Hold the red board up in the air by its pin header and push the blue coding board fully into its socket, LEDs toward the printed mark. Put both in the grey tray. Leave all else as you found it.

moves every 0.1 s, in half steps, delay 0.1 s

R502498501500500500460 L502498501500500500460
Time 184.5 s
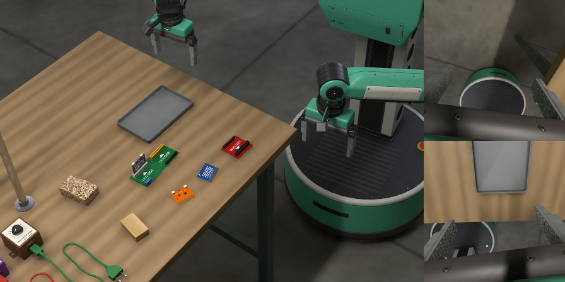C546 R457819633500600500414500551110e453778725 L554833556500600500414500551110e647788560

R506500490500506500460 L501496503505502503460
R510504473500518500460 L499492506512506507460
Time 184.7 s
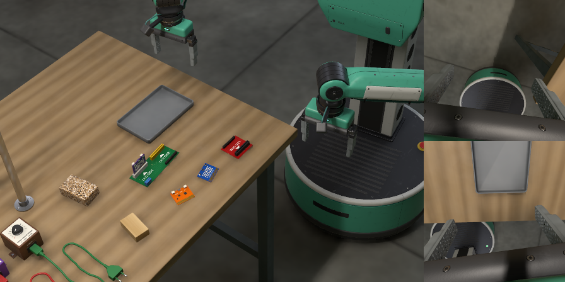C546 R457819633500600500415500553089e453778724 L554832556499600501414499552089e648788560

R515510453500528500474 L495488509519510511460
R518514436500532500500 L490484513523512516460
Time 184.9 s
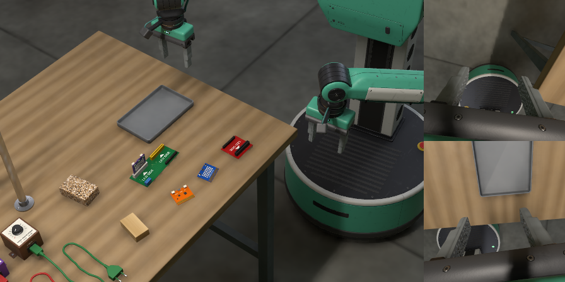C546 R457820629500600500419500559063e453778723 L553831557496600506416494554060e648789560

R518516429499536502500 L489480514526512518476
R519516430499536502500 L491478515526512518500
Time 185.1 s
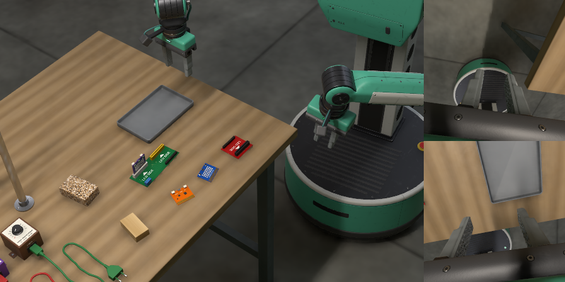C546 R459822622500600500428500569063e454777716 L552830558491598516419483557025e649791560

R519514430500536500500 L491480515525512517500
R519516430500536500500 L489478514523512519500
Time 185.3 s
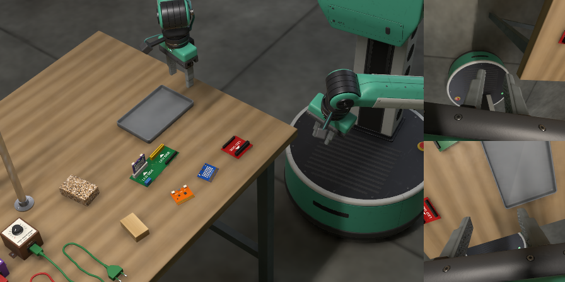C546 R461824614500600500438500579063e454776708 L551827560485595526423472558026e650793560

R519516427499536502500e520494425 L489478514525512520500
R519516427499536502500e524494423 L490478513523512519500
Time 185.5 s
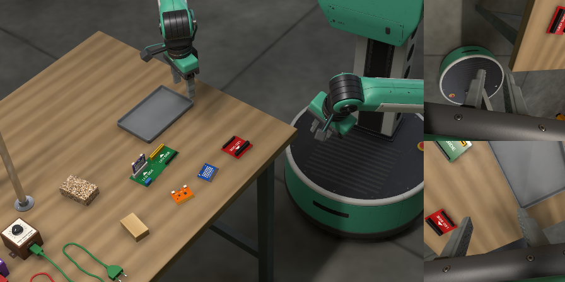C546 R463826605500600501450500587063e456776700 L549825561479591535429461558026e650796559

R521514428497536501500 L491478515522510521500
R519516430498536499500 L489478514522510521500
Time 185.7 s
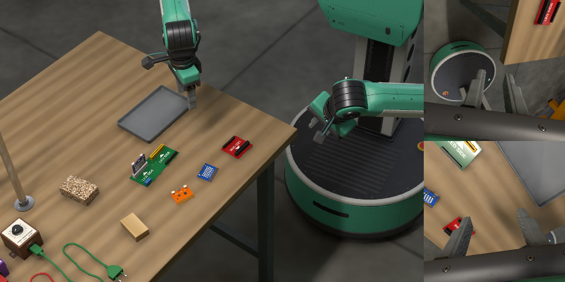C546 R465828595500600500466500594063e460775688 L547822563473584547436448557026e650800560

R518516429500536500500 L489478514521510522500
R519516427499536502500 L489476514523510524500
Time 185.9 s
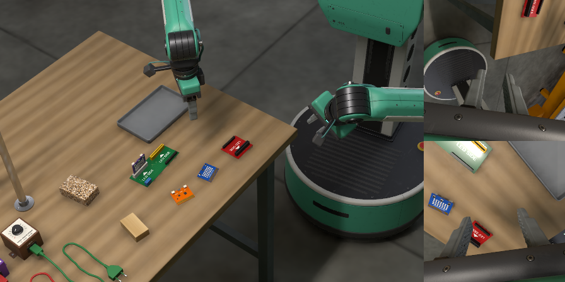C546 R467830587501600501479499598063e463776680 L546820564469578554443439555026e650802560

R521518428499536502500 L492476514523510524500
R519518430499536502500 L489476514523510524500
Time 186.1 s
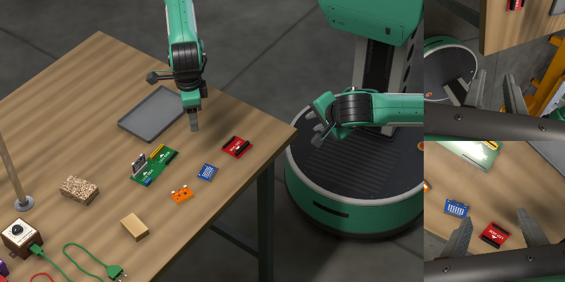C546 R469833579500600501493499600063e467777672 L545817566464570562451429551026e650806560

R518522432499536502500 L489476514523508524500
R516528435497536501500 L490476513520508524500
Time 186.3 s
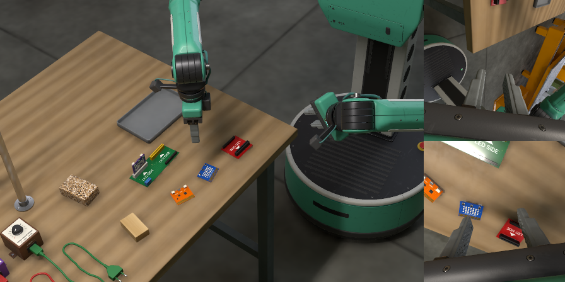C546 R471835571500600501508499600063e472779664 L543815567461560570459421546026e649809560

R514540447497536501500 L490474513520506524500
R509556463500536500500 L490474513520506524500
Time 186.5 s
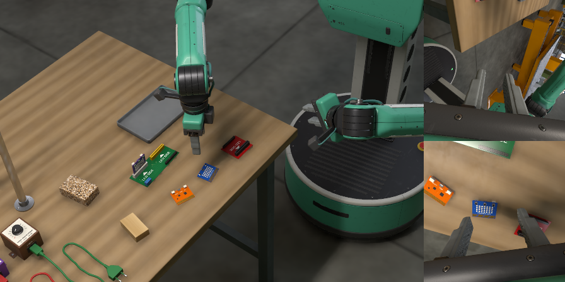C546 R473840564500600500522500598063e477782658 L542812568457551575468414540026e648813561

R505558480500534500500 L491476511519506523500e489526507
R503548495499528502500 L492482509518504520500e491522506
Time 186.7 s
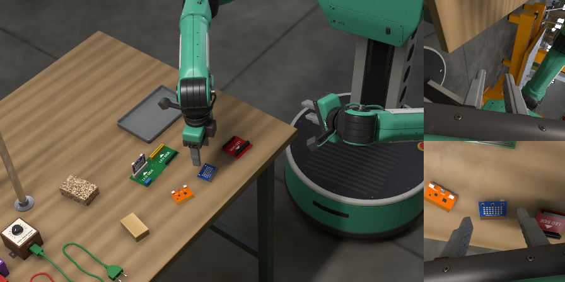C546 R473847562501600501535499594063e479785654 L541810569455541579477409534026e648816562

R501530503497518501500 L495488509511502513500
hold
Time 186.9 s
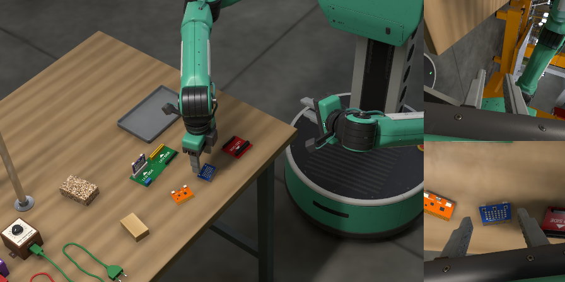C546 R473850562500600501541499591063e479786654 L541809569454535581482406530026e647817562

R501500503500502500500 L502496504502500501500
hold
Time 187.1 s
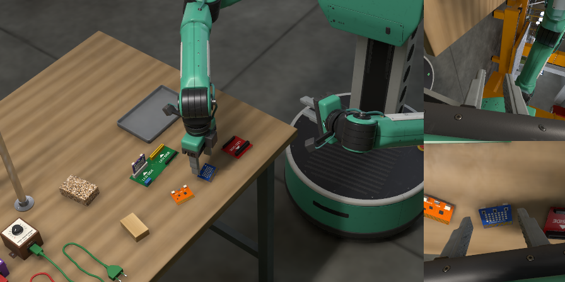C546 R473851562500600500542500591063e478787655 L541808570454535582483406530026e647817562

L502498501
hold
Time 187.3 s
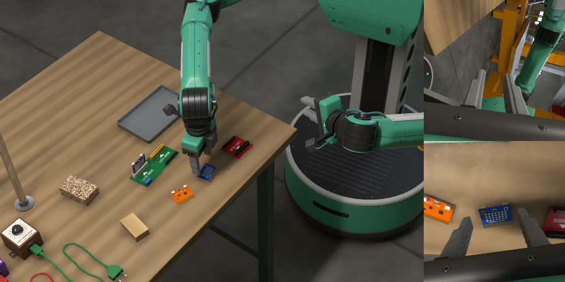C546 R473851561500600500542499591063e479787654 L541808570454534582483406529026e648818562

R500496504
R501496506 L500496504
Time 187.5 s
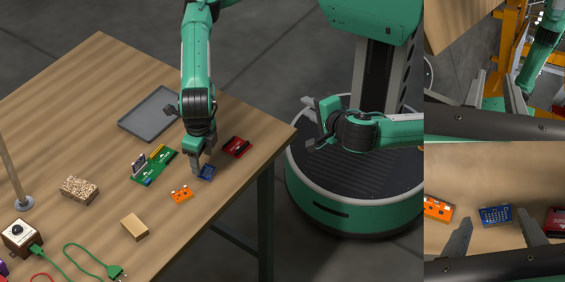C546 R473851562500600500542499591063e479787654 L541808570454534582483406529026e647818562

R501496505
hold
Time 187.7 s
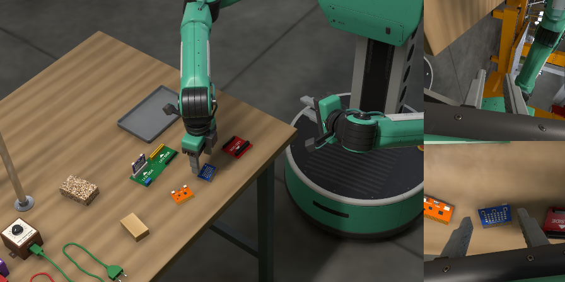C546 R473851562500600500542499591063e478787655 L540808570454534582483406529026e647818562

L502498504
hold
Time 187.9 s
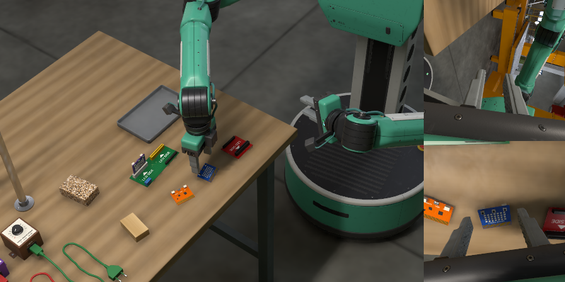C546 R473850562500600500542500591063e478787655 L541808570454534582483406529026e647818562

R501504503
R495526504
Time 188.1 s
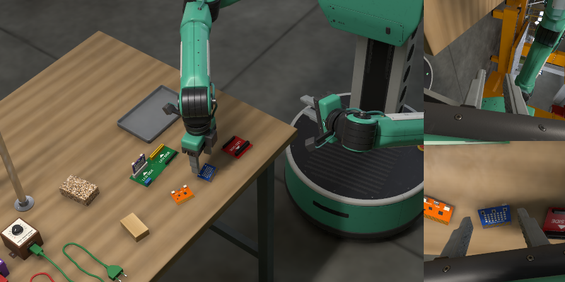C546 R473851562500600500542500591063e478787655 L541808570454534582483406529026e647818562

R490546505
R492540505
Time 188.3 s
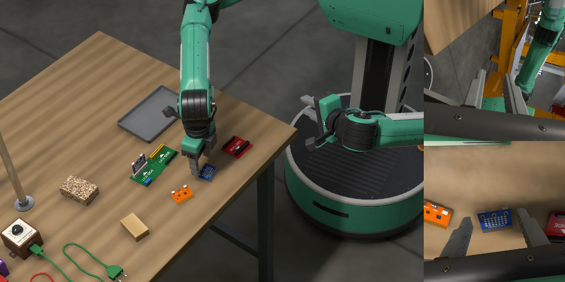C546 R472855562500600501542499591063e478788655 L541808570454534582483406529026e648818562

R499522502
hold
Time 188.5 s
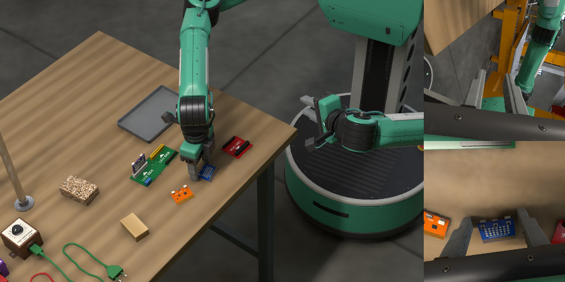C546 R471859563500600501542499591063e478791655 L541808570454534582483406529026e648818562

hold
R501496503499500502470
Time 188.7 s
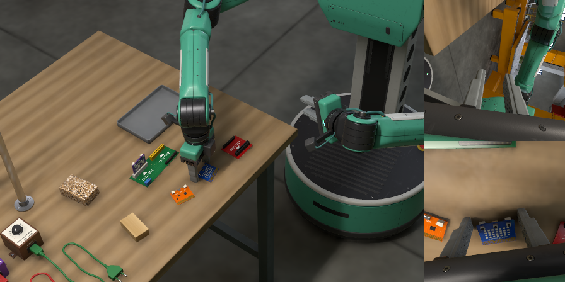C546 R472859562500600500542499591063e478791655 L541808570454534582483406529026e648818562

R501498503
hold
